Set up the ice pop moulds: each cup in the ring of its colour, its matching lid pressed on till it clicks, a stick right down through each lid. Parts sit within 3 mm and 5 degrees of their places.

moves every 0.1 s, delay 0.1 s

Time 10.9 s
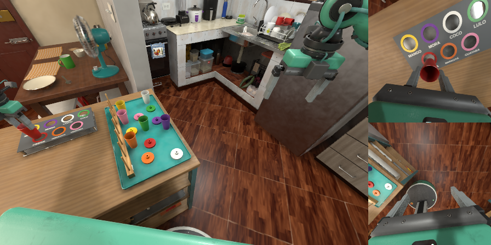C546 R578566337500600499599500486110e645531276 L334616354500600501600500490047e341557260

hold
hold
hold
L499504501
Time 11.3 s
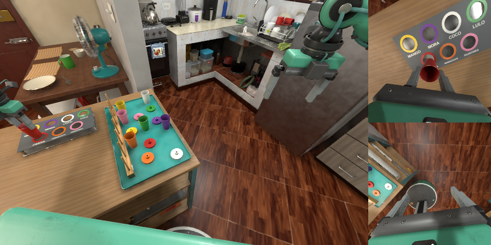C546 R578566337500600499599500486110e645531276 L335616355500600501600500490047e341557261

L497511503
L498519502
L499523500
L500521499
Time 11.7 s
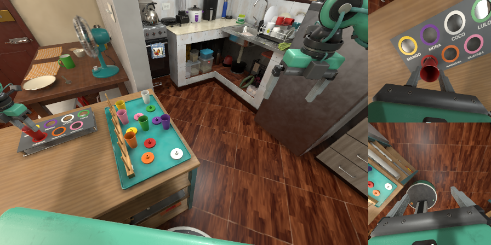C546 R578566337500600499599500486110e645531276 L334623356500600500600500490047e342558262

L501514499500500500515
L501506499
hold
L501499499
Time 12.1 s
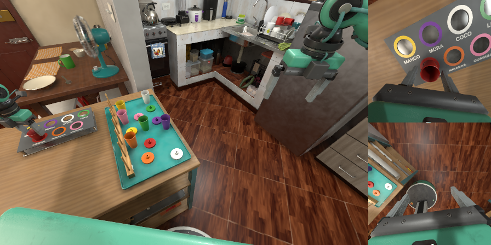C546 R578566337500600499599500486110e645531276 L334628356500600500600500490062e342558263

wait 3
L501486499
L503472500
L512461501
L524458502
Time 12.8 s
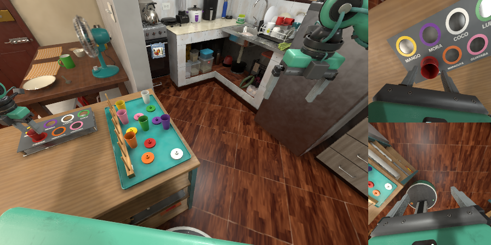C546 R578566337500600499599500486110e646531276 L335620356500600500600500490062e342557262

L538464505
L549474507
L554483508
L555489508
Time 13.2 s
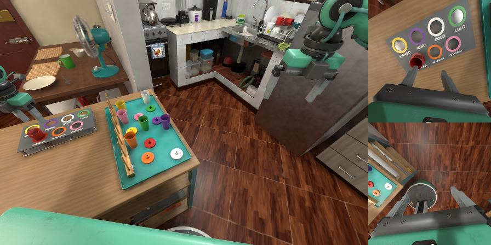C546 R578566337500600499599500486110e645531276 L351607359500600501600500490062e342557266

L556493508500500500500
Re499499501 L557496508500500500503e507496524
L557498508
L557497508
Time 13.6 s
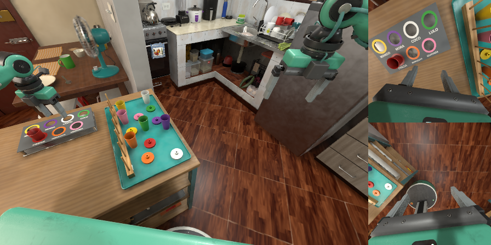C546 R578566337500600499599500486110e645530276 L375605362500600500600500491065e345555275

L556499508
L557499508
L557499508e517497535
L557498508e519496536
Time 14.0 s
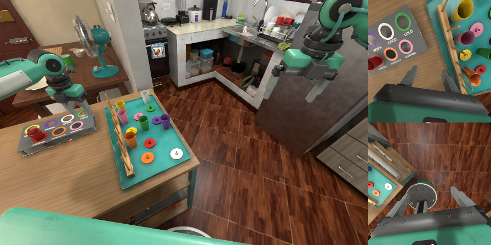C546 R578566337500600499599500486110e645530276 L399605365500600500600500491065e350555288

L557498509e521495536
L556499508
L556499508
L556499508
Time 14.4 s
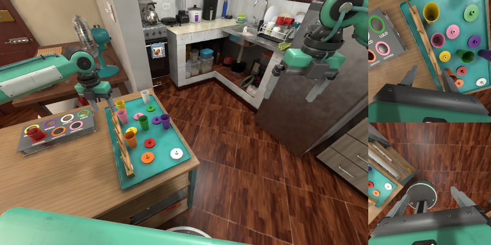C546 R578565337500600499599500486110e645530276 L423604369500600500600500491065e360553303

L556499508501500500500
L557498508e536495537
L557499508
L556499508500500500500
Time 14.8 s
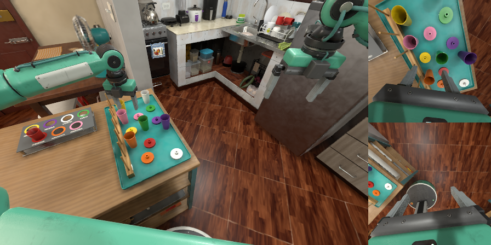C546 R578565336500600499599500486110e645530276 L444604372500600500600500491065e370552314

L556501508
L555505508
L548518507e539507524
L538531505e532512518
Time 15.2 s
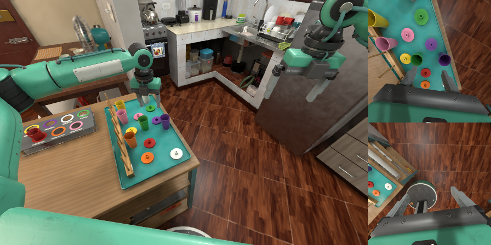C546 R578565336500600499599500486110e645530275 L468605376500600500600500491065e387552327

L522534503
L509530501
L502516500
hold
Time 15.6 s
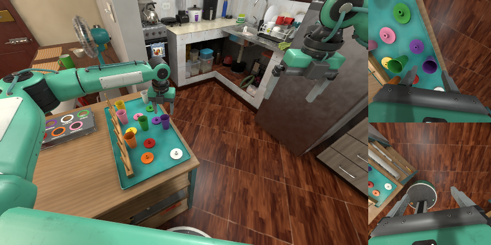C546 R578566336500600499599500486110e645530275 L479620377500600500600500491065e397559332

L499499499
hold
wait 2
L499500499
L498500498
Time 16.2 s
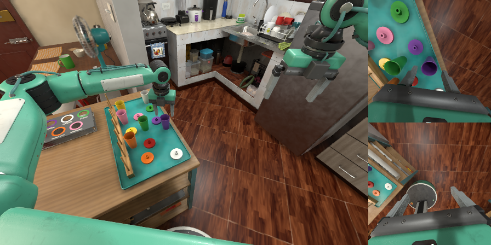C546 R578566336500600499599500486110e645530275 L479620377500600500600500491065e397559332

hold
hold
hold
L500507499
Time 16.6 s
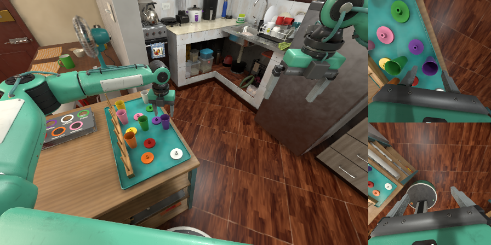C546 R578566336500600499599500486110e645530275 L478620377500600500600500491065e396559332

L500515498
L499518498
L499515499
L499509499
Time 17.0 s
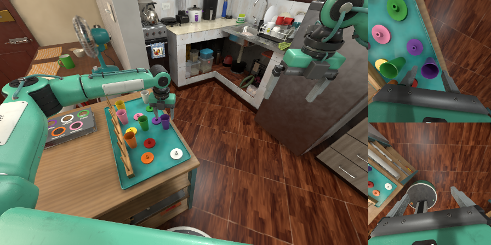C546 R578566336500600499599500486110e645530275 L478626377500600500600500491065e397562332

L500503499
hold
L500499499501500500460
L500499499500500500460
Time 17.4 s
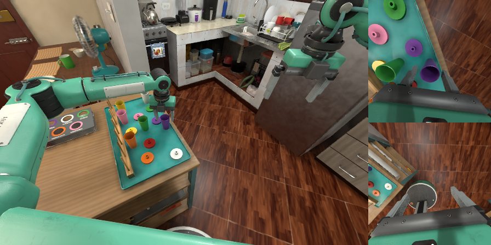C546 R578566336500600499599500486110e645530275 L478628377500600500600500491065e397563332

L499499499500500500460
L499499499500500500490
L499499499500500500490
L500499499500500500490
hold
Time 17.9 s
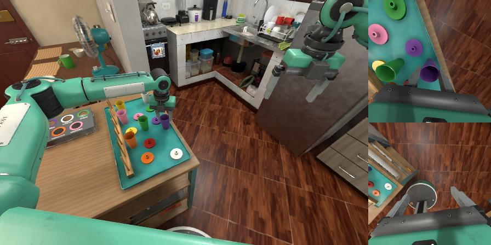C546 R578566336500600499599500486110e645530275 L478628377500600500600500491046e397563332

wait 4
L499487499
L499474499e499486500
L496459499e498480500
L492451499e496477498
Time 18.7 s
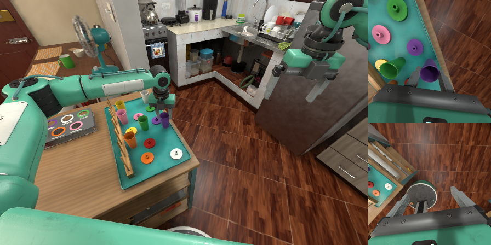C546 R578566336500600499599500486110e645530275 L478624377500600500600500491046e396560332

L484449499e489479494
L475451499e483480490
L464459498e477484486
L457467498e474488483
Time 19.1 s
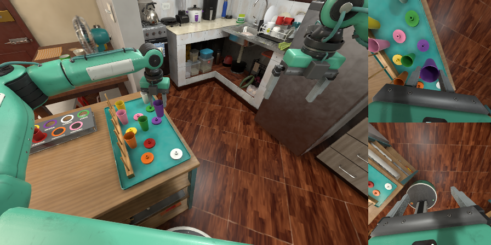C546 R578566336500600499599500486110e645530275 L470601377500600501600500491046e388549327

L452475498e471492480
L448482498e469496477
L446488498
L445493499
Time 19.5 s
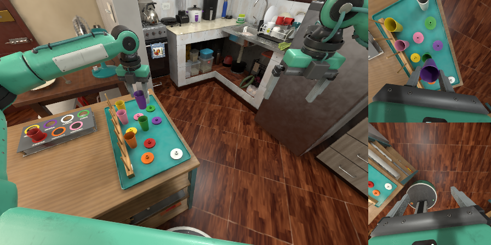C546 R578566336500600499599500486110e645530275 L449591377500600501600500491046e374547317

L446496499500500500500
L445498498
L445499498e478502476
L446499498e480500476
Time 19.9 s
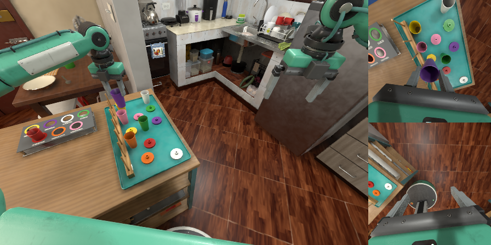C546 R578566336500600499599500486110e645530275 L429590377500600501600500491046e365549309

L446499499
L446499499
L446499498
L446499498
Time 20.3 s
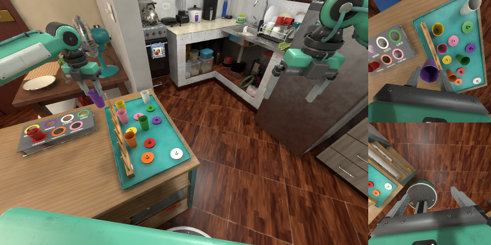C546 R578566336500600499599500486110e645530276 L403590377500600501600500491046e355550296

L446499498500500500500
L446499498
L446499498e493498487
L446499498
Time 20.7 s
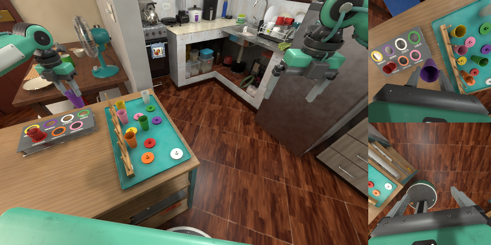C546 R578566337500600499599500486110e645530276 L380590377500600500600500490046e351551288

L446498499
L446500498
L447502498
L448507498
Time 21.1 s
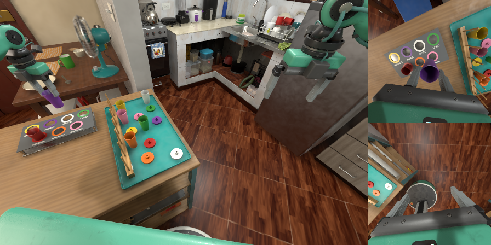C546 R578565337500600499599500486110e645530276 L356590377500600500600500490046e349552285

L451517499
L457527499
L468538499
L479544499e502506503
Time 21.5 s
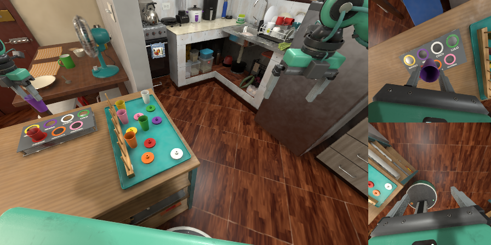C546 R578565337500600499599500486110e645530276 L336599377500600500600500491046e349555285

L489539499
L496528499
L500515499
hold
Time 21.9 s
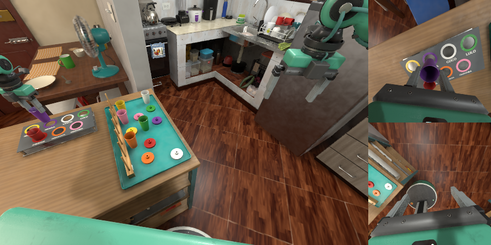C546 R578566337500600499599500486110e645530276 L332615377500600500600500490046e349557285

hold
hold
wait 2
L502498499
L503498499
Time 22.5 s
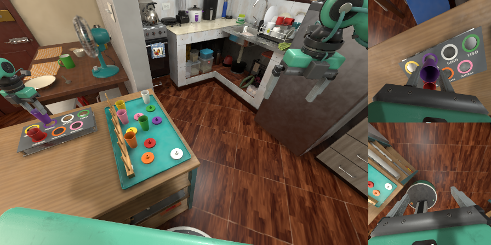C546 R578566337500600499599500486110e645530276 L332615377500600501600500491046e349557285

hold
L501498499
hold
L501499499
L501505500
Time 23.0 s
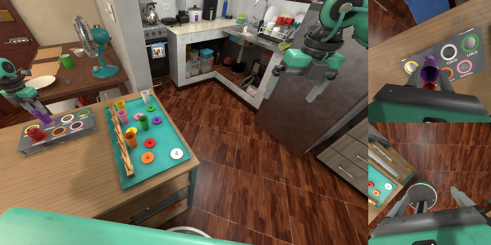C546 R578566337500600499599500486110e645530276 L332615377500600501600500491046e349557285

L500511501
L500519501
L500524500
L501521499
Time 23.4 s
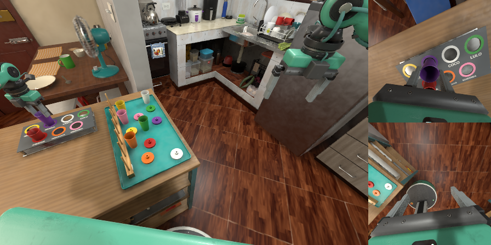C546 R578566337500600499599500486110e645530276 L332622378500600500600500491046e350558286

L501514499500500500516
L501506498
L501501499
hold
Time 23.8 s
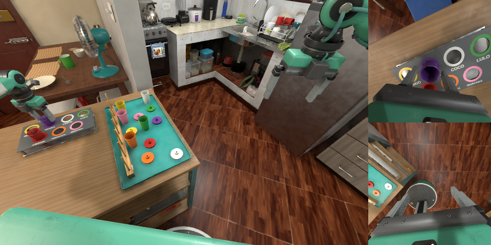C546 R578566337500600499599500486110e645530276 L332628378500600500600500491062e350560286

hold
hold
L501486499
L503472499
L511460504501500500500
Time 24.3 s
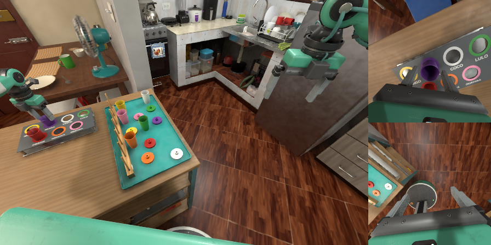C546 R578566337500600499599500486110e645530276 L332623378500600500600500490062e350559286

L522456509501501500500
L535463516501502500500e507490512
L545473521502502500500e509491516
L551483523502502500500e511495519
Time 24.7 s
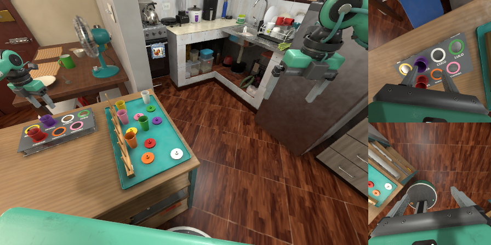C546 R578566337500600499599500486110e645530276 L346609385500600503599500488062e351556289

L552489523502502499500e513497521
L552493524502502499500e515497523
L553494525503503500500
L552497524503503500500
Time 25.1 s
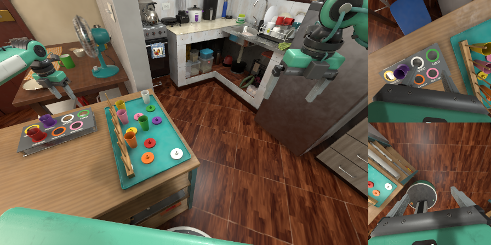C546 R578566337500600499599500486110e645530276 L368605395500600506599500485062e357554298

L552498524502502499503
L553499524502502499500
L553499524503502500500e525499530
L553498524503503500500e527498529
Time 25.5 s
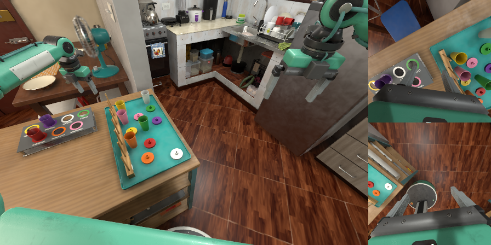C546 R578566336500600499599500486110e645530275 L390605405501600509598500482065e366554309

L553497525503503499500e530499530
L552499524503502499500e532500530
L552499524503502500500e534499528
L552499524503502500500e537501528
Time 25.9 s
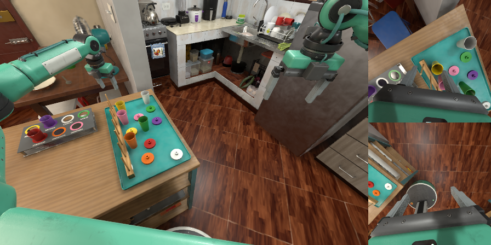C546 R578566336500600499599500486110e645530275 L412605416503599512598500479065e378554321

L552498524502502499500e541500528
L552501524502503499500e544501527
L551504523503503500500
L545518520503502500500
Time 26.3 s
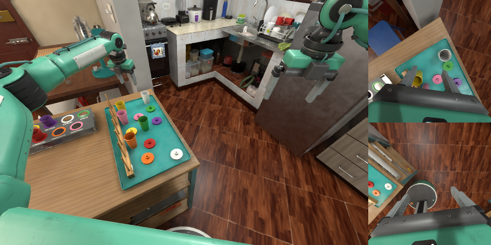C546 R578566336500600499599500486110e645530275 L431605425504599515597500475065e391553329

L536531516
L521536510501501499500
L509530504
L501516500501500500500
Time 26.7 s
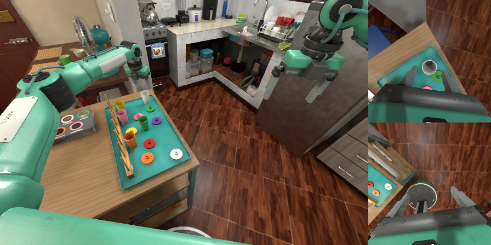C546 R578566336500600499599500486110e645530275 L444619431505599516596500473065e405561335

hold
L499499498501500500500
hold
hold
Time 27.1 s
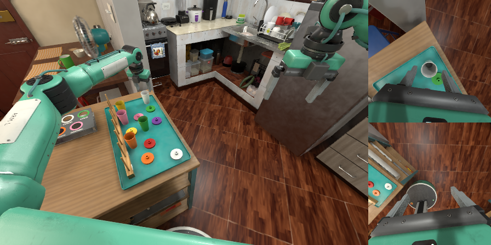C546 R578566336500600499599500486110e645530275 L444621431505598517596500474065e405562335

hold
hold
L500499498
hold
L499499498
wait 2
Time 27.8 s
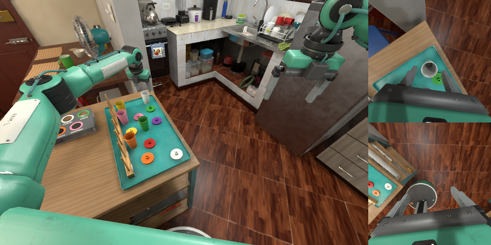C546 R578566336500600499599500486110e645530275 L444621431505598517596500474065e404562335

hold
L500507499
L500514500
L500518500
L500515500e507505502
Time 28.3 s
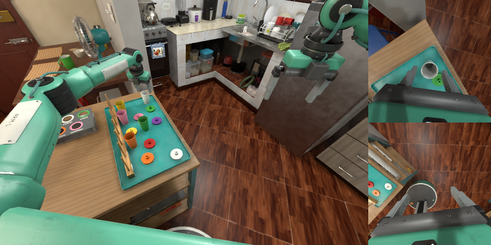C546 R578566336500600499599500486110e645530275 L444625431505598517596500473065e406564336

L499508499
L499501498
hold
L500499499500500500460
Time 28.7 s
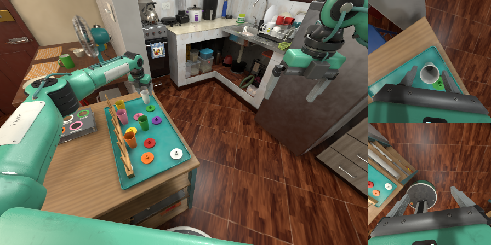C546 R578566336500600499599500486110e645530275 L444628431505598517596500474065e405564335

L500499499500500500460
L500499499500500500460
L500499499500500500490
L500499499500500500490
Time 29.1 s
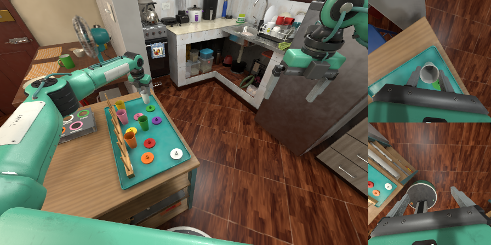C546 R578566336500600499599500486110e645530275 L444628431505598517596500474046e406564336

L500499498500500500490
hold
hold
hold
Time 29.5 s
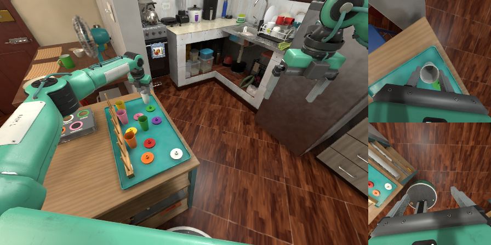C546 R578566336500600499599500486110e645530275 L444628431505598517596500474046e406564336

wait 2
L500487499
L499473498
L496457497
L491449494
